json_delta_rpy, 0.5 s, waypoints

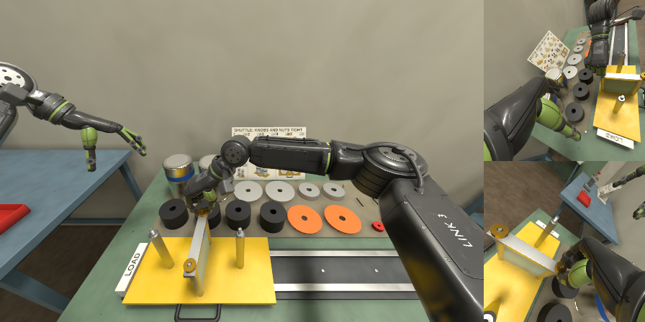R 423 120 226, -2 1 -100, 0 100 1, 11, tips 12 28 124, 17 65 126, 6 44 70, -10 42 62, -22 41 56. L 475 337 373, -19 -15 -97, -64 77 0, 96, tips 15 12 123, 21 -106 124, 4 -106 125, -13 -107 122, -28 -104 102. Base. Head 0 34. Camera 112 3 617, 82 0 -57, 0 -100 0

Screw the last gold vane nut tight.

{"right": {"position": {"x": -0.7, "y": -0.7, "z": 0.1}, "rotation": {"roll": -0.1, "pitch": 0.0, "yaw": 0.0}, "grip": 0.20, "thumb": {"thumb_x": 1.7, "thumb_y": -5.5, "thumb_z": -0.9}, "index": {"index_x": -1.2, "index_y": 5.1, "index_z": -0.7}, "middle": {"middle_x": 0.0, "middle_y": 0.0, "middle_z": 0.1}, "ring": {"ring_x": 0.0, "ring_y": 0.0, "ring_z": 0.1}, "little": {"little_x": 0.3, "little_y": 0.0, "little_z": 0.0}}, "left": {"position": {"x": -0.4, "y": -0.2, "z": 0.3}, "rotation": {"roll": 0.1, "pitch": -0.1, "yaw": 0.0}}, "base": {"forward": 0.1, "left": 0.0, "turn_left": 0.0}, "head": {"pan": 0.1, "tilt": 0.0}}
